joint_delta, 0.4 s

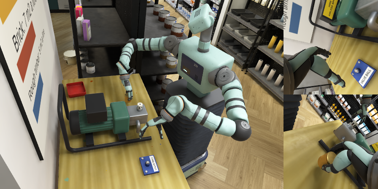R joints 50 66 -47 113 110 -66 -12, 443 -168 75, 0 0 -100, 21 98 0, 36, tips 12 15 104, 21 63 105, 5 65 105. L joints 59 68 -42 117 72 -88 53, 555 249 183, 23 30 -92, -89 45 -8, 81, tips 13 10 103, 20 -89 104, 6 -90 105. Torso joints 223. Base. Camera 982 738 963, -45 -63 -63, -85 53 7

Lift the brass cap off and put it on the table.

R464490491490446534497485t502524493i498487497m500489497 L500500500500500499500500t500500500i500500500m500500500 B500500500
